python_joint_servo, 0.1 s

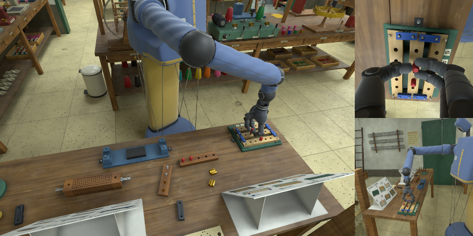R joints 93 15 -115 94 -65 1 11, 754 19 60, 1 1 -100, -92 38 -1, 3, tips 0 -14 158, 15 11 159, -15 12 160. Torso joints 757. Base. Camera 1098 -800 880, -57 45 -68, 60 80 2
arm.servo_j([1.629, 0.266, -2.015, 1.634, -1.134, 0.015, 0.184])
arm.gripper.move(0.003)
arm.move_thumb(0.000, -0.014, 0.158)
arm.move_index(0.015, 0.011, 0.159)
arm.move_middle(-0.015, 0.012, 0.160)
torso.move(0.757)
base.move(0.000, 0.000, 0.000)

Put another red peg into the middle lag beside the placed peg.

arm.servo_j([1.624, 0.265, -2.016, 1.631, -1.130, 0.011, 0.182])
arm.gripper.move(0.000)
arm.move_thumb(0.000, -0.012, 0.157)
arm.move_index(0.015, 0.010, 0.159)
arm.move_middle(-0.015, 0.010, 0.159)
